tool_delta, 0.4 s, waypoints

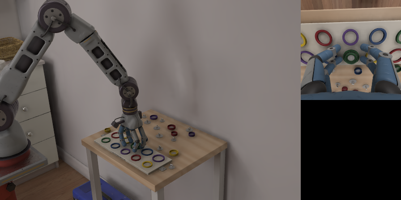R -109 806 1352, 0 100 0, -67 0 74, 47, tips 18 -32 146, 18 31 147, -18 32 147, -18 -32 147. Base. Camera 1634, -2 41 91, 100 5 0

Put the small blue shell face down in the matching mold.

R474506473500500500503t500500500i500502500m500500500r500500500 B500500500
